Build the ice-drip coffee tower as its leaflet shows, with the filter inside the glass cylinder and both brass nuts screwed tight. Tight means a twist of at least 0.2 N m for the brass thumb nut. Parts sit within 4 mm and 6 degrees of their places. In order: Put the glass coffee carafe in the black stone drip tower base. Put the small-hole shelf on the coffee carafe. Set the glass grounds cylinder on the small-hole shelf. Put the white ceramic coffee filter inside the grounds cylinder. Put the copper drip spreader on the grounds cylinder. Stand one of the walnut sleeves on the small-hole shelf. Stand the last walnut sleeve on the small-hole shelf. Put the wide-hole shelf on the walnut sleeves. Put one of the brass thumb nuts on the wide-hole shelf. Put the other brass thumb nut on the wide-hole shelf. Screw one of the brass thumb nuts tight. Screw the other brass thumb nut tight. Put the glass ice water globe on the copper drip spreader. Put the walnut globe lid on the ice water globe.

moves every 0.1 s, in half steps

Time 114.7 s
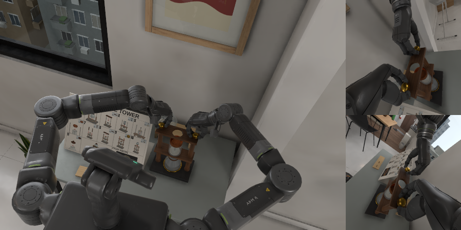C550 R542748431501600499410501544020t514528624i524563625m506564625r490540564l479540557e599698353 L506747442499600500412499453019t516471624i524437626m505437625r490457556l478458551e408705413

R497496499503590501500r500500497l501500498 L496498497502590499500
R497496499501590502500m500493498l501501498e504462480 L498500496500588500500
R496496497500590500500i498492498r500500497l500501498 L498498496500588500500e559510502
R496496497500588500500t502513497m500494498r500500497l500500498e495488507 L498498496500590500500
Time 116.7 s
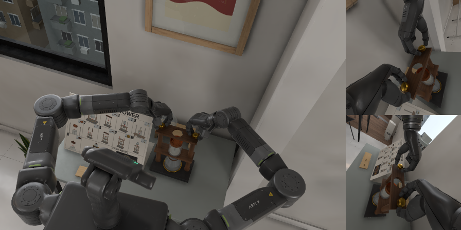C550 R542747432500600500420501560028t515525625i524569626m506568626r491540563l479539558e600701352 L506748442500600500425499434028t515475625i524432625m506432625r490459563l479461559e409703413

R496498497500384500500r500500502l500500502 L500496500500384500500r500500502
R497498499501378502500 L499498498500378500500
R495498498500386500500t500506500i500494500m500494500r499501502 L497498499500386500500t500493499i500504500m500505500r500501502
R496498497500414500500 L495498498501414502500
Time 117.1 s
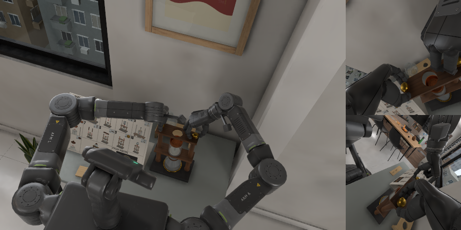C550 R542747431500600500400500498028t515525625i524568626m506568626r491540565l479539559e590707366 L506748442501600499481499402028t515475625i524432625m506432625r490459565l479461559e423701414

Rt500503500i500494500m500494500 L495496498501456502500t500494500m500505500
R496496497501498497500t500500499i500498499 L496496497501496502500t500500499i500504500m500505500
R496498497501540497500t500507498i499497499m500498499 L497496499500538500500t501500500m500501500
R499498498501580497500t501513497i499495499m500496498r500500497l500501498e551494440 L497498499498580501500i500504500e434502506
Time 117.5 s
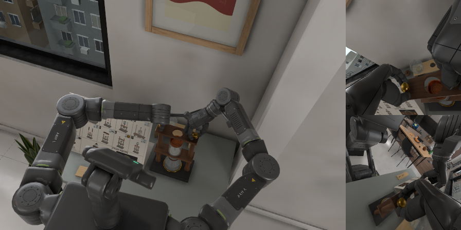C550 R541747431500600500402500479021t515526625i524562625m506563626r490540566l479539560e588707368 L506747442500600500500500400022t515473625i524436625m506437626r490460566l479461559e426701413

R499498498499610498500t502517496i499494498m500494497l501500497 L498498496498610501500t500493499i499500500m500502499
R499496498500620500500l501500497 L497498495500620500500t500488497i499502499m500505498r500499498l500499498
R497498499501616502500t502514496i498493498r500500497l501501497 L496498495501616497500t500484496i499505498m500508497r500500497l501500497e428508497
R497496499503608501500l501501497 L496498497501608497500t499486496
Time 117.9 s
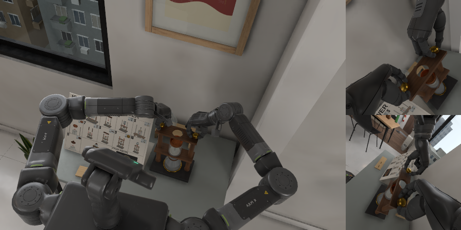C550 R542748431501600499408501540019t514529624i524562625m506563626r490540563l479539557e599705354 L506747442499600500442499419020t516471624i524436625m506436626r490460565l479461558e411703413

R497496499502604499500r500500497 L497498499499604498500r500500497l501500497
R497498499502600499500r500501497l500500498e510474480 L497498499499600498500i499506498r500500497
R497498499500598500500e501492497 L497498499499600498500t499488497l500500498
R497496499501600502500r500501497l500500498e494520514 L497498499500600500500r500500497l500500498
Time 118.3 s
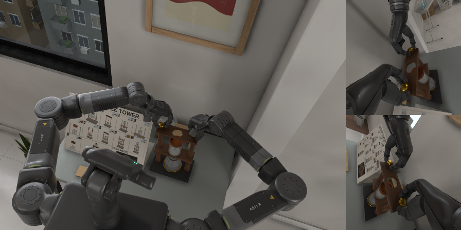C550 R542748431501600500452501588019t515529624i524563626m506563626r490541559l479540554e601701349 L506748442499600500404499471019t516471624i524436625m507436626r490460561l479461555e409707413

R497496499500604500500e482538536 L499498498500604500500e563516503
R499498498500608500500t502512497i499493498 L499498498500608500500t499489497i499505499l500500498
R499496498502594499500t501505499i500497499m500497499 L498496496499594498500t500495499i500502500m500503499l501500500
R497496499502570499500t500499500i500501500m500501500r500500501l500500501 L496498497499568498500t500499500i500499500m500499500r500500501l500500501
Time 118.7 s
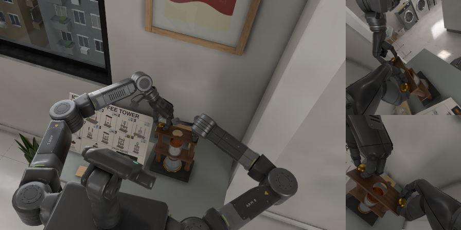C550 R542748431499600500523500597020t515528625i524563626m506563626r490541557l479540552e597706356 L506748442500600499410500543020t515472625i524436625m507436626r490460559l479461553e422709413

R497496499499530498500 L496498497502528499500t500501500m500498500
R497496499499492498500t500499500i499502500m500502500 L498498496503492501500t500501500i500498500m500498500
R498498496497448499500t500499500i500503500m500502500 L497498499503450501500t500502500i500497500m500497500e449496505
R496498497499414498500t500498500i500504500m500504500 L497498499500416500500
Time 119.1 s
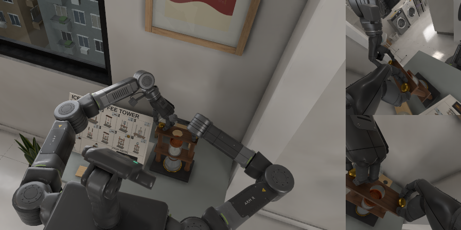C550 R542747432500600500525500597024t515526625i523565626m506565626r490541558l478540553e597706357 L506748442500600500410500545025t516474625i524434625m507434626r490460560l479461554e422709413

R498498496500396500500i500503500m500503500e530498448 L496498500500396500500t500501499i500499500
R497498499501394502500t500499500i500502500r500499503l501499502 L496498497499394498500m500499500r500500502l500500502
R499498498501398502500t501501500r500498503l501498503 L496496497501398497500t499500500l501501502e454456498
R497496499501402502500r500499506l500499505 L499496498501404497500i500499500l501501503
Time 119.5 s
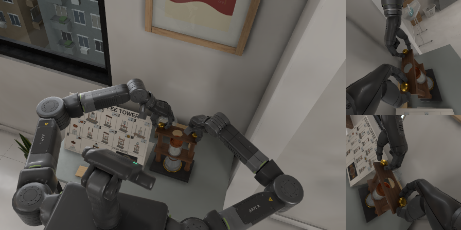C550 R542748431501600499468501595029t514525625i524568626m506568626r490541560l479539554e601706349 L506748442499600500401499488027t516475624i524433625m507432626r490460561l478461555e409705413

R497496499501404502500 L499496498499404498500m500500499r500500502l500500502e497478499
R497500499501404502500 L499500498499404498500r500500502l500500502e514506502
R497498499500396500500r500500502l500500502 L499498498499394498500r500500502
R497496499500388500500 L497496499500388500500r500500502l500500502
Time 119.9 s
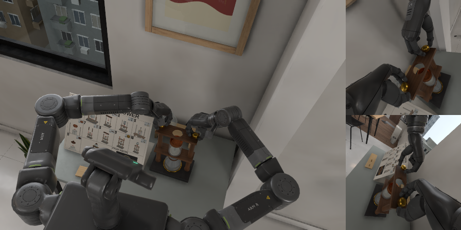C550 R542748431501600500414501551028t515526625i524569626m506568626r490540565l478539559e599709354 L506748442500600499432500426027t515475625i524432625m507432625r491460564l479462558e410702413

R497496499500380500500r500500501 L497496499500380500500
R496498497501380502500t500504500i500495500m500496500 L497498499500380500500t500496500i500502500m500502500r500500502l500499501e594482497
R496498497501404502500t500506500i500493500m500494500 L497496499501404502500t500494500i500505500m500504500
R496498497500438500500i500493500 L496496497501436502500m500504500
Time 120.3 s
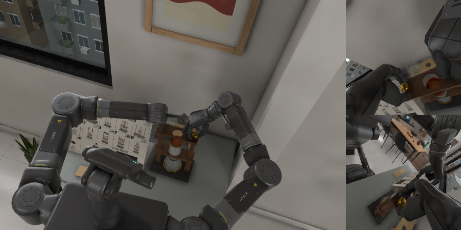C550 R542748431499600500402499481023t515527625i524565626m506565626r490540566l478539560e588711367 L506748442501600500498500400025t514473625i524434625m507433625r491460566l478461559e425699413

R496496497501482497500t500501499i500493499m500494499 L496498497501480502500t501499499i500505500m500505500
R496496497501520497500t500505499i500496499m500498499 L496498497501520502500i500505500m499500500
R497498499501566497500t500511497i499496498m500496498r500501498l501501498 L495498498499566503500t501493498i499501499m499501499
R500498500499600498500t500517496i499495498m500495498r500500497 L496498497498600501500t501487498i499502499m500502499r500499498l500500498e420508505
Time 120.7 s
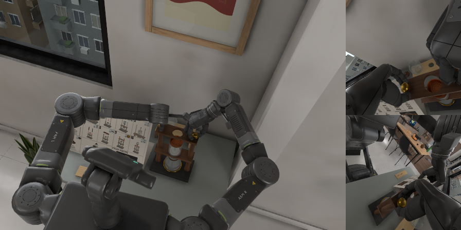C550 R541748431500600500401500486020t515527625i524562626m506563626r490540566l478539559e589711366 L506748442500600500492500400022t515473624i524437626m506435625r491460566l479461559e424699413

R499498498500620500500t501517495i498494498m500494497l501501497 L496498497498620501500t500484496i499505498m500505498r500500497l501500497
R497496499500622500500t501515496i498493498r500500497e555484420 L497498499499622498500t500485496i499507498m500506498e421510498
R497496499501616502500m500493497r500500497l501500498 L497498499501616497500t499487496r500500497l501499497
R498496501503608501500r500500497l500500498 L498498501501608497500r500500497
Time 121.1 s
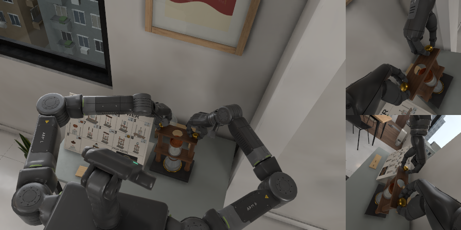C550 R542748431501600499419501559019t515529625i524563626m506564625r490540562l479540556e599709353 L506748442499600500426499433019t516470624i524436625m506435625r491460563l479461556e410701413

R497496499503600501500t502514496r500500497l500500498 L498498501499600498500l500500498
R497496499500598500500 L498496501499598498500r499500497l500500498
R497496499500598500500r500501497l500501498e493518512 L497496499499598498500e532530502
R498498501500602500500 L499498498499602498500t498487496r500500497l500499498e553516503
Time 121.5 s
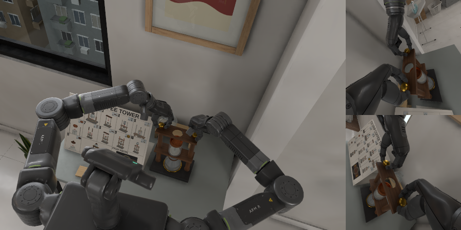C550 R541748431500600499469501595019t515529625i524563626m506564625r490540559l479540554e601708350 L506748442499600500401499490019t516470624i524436625m506436625r490460560l479460554e410707413

R499498498500608500500 L499498498500608500500
R499496498500600500500t501508498i499496499m500496499 L499496498499600498500t499493498i499504499m500503499l500500499
R499496498500578500500t500501500i500499500m500499500r500500501l500499501 L499496498499578498500t500499500i500501500m500501500r500500501l500501501
R499496498501550497500t500499500i500501500m500501500 L499496498497548499500t500501500i500499500m500499500
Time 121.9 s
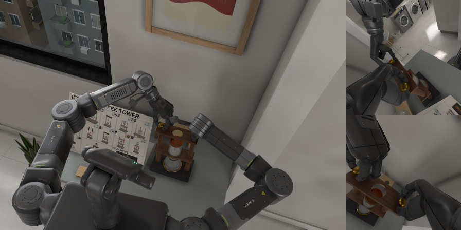C550 R541748431499600500530500595020t515528625i524563626m506564626r490541558l479541553e596710358 L506748442500600500413500549020t516471624i524436625m506436625r491460558l478460552e424709413

R499496498499524498500t500499500i500502500m500502500 L498496496500524500500t500501500i500498500m500498500
Rt500499500i500502500m500503500 Lt500502500i500498500m500497500
Rt500498500i500503500m500503500 Li500498500m500497500
Rt500497500 L498498496m500499500
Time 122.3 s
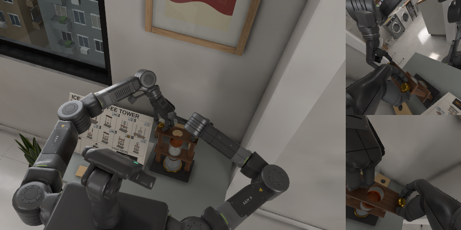C550 R542747431500600500540500592025t515526625i524566626m506567626r490541559l478540554e594710360 L506747442501600500419500558025t516473625i524434625m506433625r490460559l478460553e427709413

hold
Rt500500499i500502500r500500502l500500502
R497498499500494500500r500500504l501499503 L497498499500494500500
R497498499500480500500 L497498499498480501500
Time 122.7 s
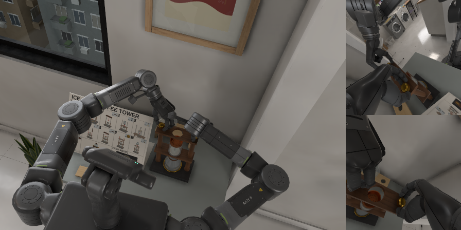C550 R542747432500600500539500592028t515525624i524568626m506568626r491541560l478539555e594710360 L506748442500600500418500558026t516474625i524433625m506433625r490460559l478460553e427709413

R496498497500454500500t500501500i500500499l501499503 L497498499501454502500e453494505
R496498497500422500500r500500502l500500502 L497498499501422502500
R496498497500400500500 L497496499500400500500r500500501l500500501
R499496498503394501500r499500502l500500501e525496455 L496496497499394498500
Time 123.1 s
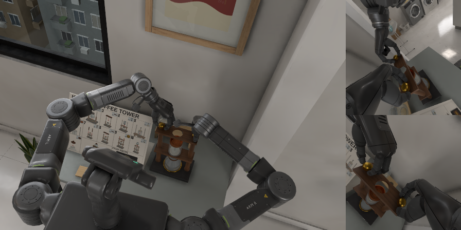C550 R541748431501600499498501600028t515526624i524568625m506568626r491541564l479539558e599711353 L506748442498600500402498518026t516474625i524433625m506433625r490460559l478460554e415707414

R497496499503398501500r499500502l500500501 L496496497501398497500t499500500r500500502l500500501
R500496500501402502500l500500501 L498498496501402497500i500499500r500500502l500500502
R497498499501404502500 L498498496499404498500t499501500m500499500e486476498
R497498499501404502500r500500501 L499498498499404498500r500500502e507508501
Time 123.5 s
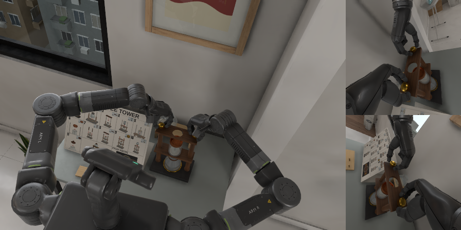C550 R542748431501600499445501583027t515526624i524568625m506568626r490541565l478539559e600711350 L506748442499600500407499463026t515474625i524432625m506433625r491460561l478460555e408701413

R497498499501396502500 L498498501499396498500r500500502l500500502e530524503
R497496499500386500500 L500496500500386500500
R497498499500378500500 L497498499500378500500r500500502
R496498497500376500500t500501500i500499500m500497499e435492587 L499498498500376500500t500497500i499502500m500501500r500500503l501501502
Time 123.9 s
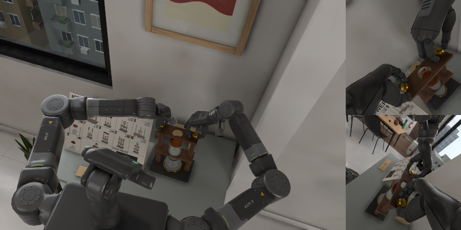C550 R542748432500600500402500520027t515526624i524568625m506568626r490540566l478539559e594713360 L506748442500600499460499408027t515475625i524432625m506432625r491460564l478460558e416703414

R496498497500398500500t500504500i500496500m500494499 L497498499503398501500t500494500i499505500m500504500
R496496497500428500500 L496496497501428502500i500505500
R496496497500474500500t500499500i500496500m500495500 L494496496501472502500t500499500i500505500m500504501l500500501
R496496497501512497500t500499500i500496500m500501500 L495498498498510501500i500505500m500504500
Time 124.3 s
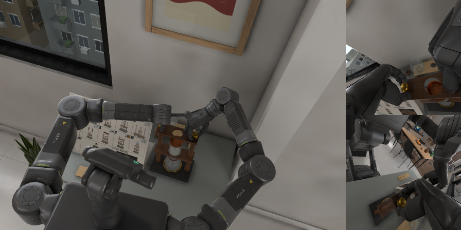C550 R541748431499600500405499470022t515527625i524565625m506563625r490540566l478539559e585712370 L506748442501600500509500400022t514473625i524436626m506435625r491460566l479461559e428702413

R499498498501558497500i500496500e539500457 L497498499498558501500t501496499i500502500m501500500e452498506
R499498498501596497500t500501500i499500500m500499500 L498500496498596501500t501489498i499503499m500501499r500499499l500499499
R499498498500620500500t500506499i499499499m500496499r500500499 L498498496500618500500t500485496i499504498m500502498r500500497l501500497
R499498498500624500500t501511497i499496498m500493498r500500497l501501498 L496498497500622500500t500486496i499506498m500505498e417512498
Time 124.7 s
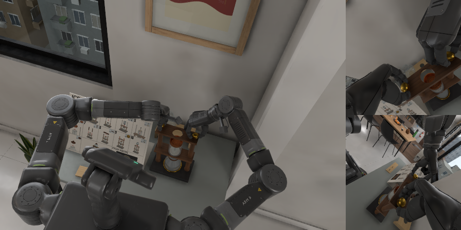C550 R541748431501600500401501511023t515526625i524564625m506564626r490540566l478539559e594712360 L506748442500600499469499405020t516472625i524437626m506435625r491460566l479461559e416703414

R499498498501616502500t501514496i499494498m499492497 L497498499500616500500t500486496i499508497m500506497r500500497l501500497e438504497
R499498498503610501500t502512497r500500497l501501497 L498496501501612497500r500500497l501500497
R497498499503604501500r500500497e518478469 L498496501501606497500m500507498
R497496499502602499500l500500498e505488491 L498496501499602498500i499507498m500506498r499500497l500500498
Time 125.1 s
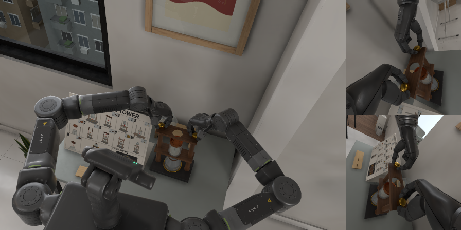C550 R541748431501600500440501580019t515529624i523563625m506563625r490541562l479540556e601709350 L506748442499600500409499459019t515470625i524437625m506436625r491460561l480461555e408705413

R497498499500602500500r500500497l500500498e494514510 L498496501499602498500t500487496r499500497l500500498
R497498499500606500500l500500498e482530531 L497496499499606498500
R499498498500612500500 L499498498499612498500t499487496r500499497l500499498
R499496498502602499500t501506499i500497500m500496499 L499498498499602498500t499493498i499504499m500503499r500500499l500500499e589504497
